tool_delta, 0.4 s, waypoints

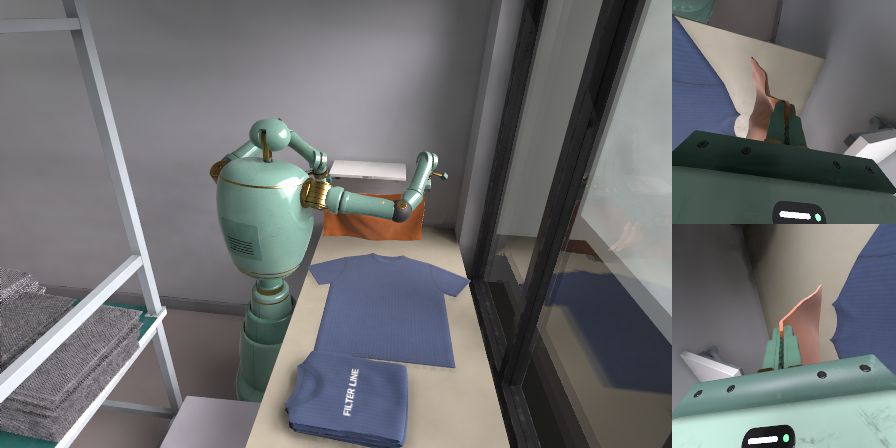R 404 740 1709, 8 89 44, -4 44 -89, 3. L -51 768 1765, 12 92 38, 8 -39 92, 3. Base. Camera 1877, 0 47 88, 100 -1 0

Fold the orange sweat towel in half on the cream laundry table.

R500504526498497507497 L506504499496509501497 B500500500
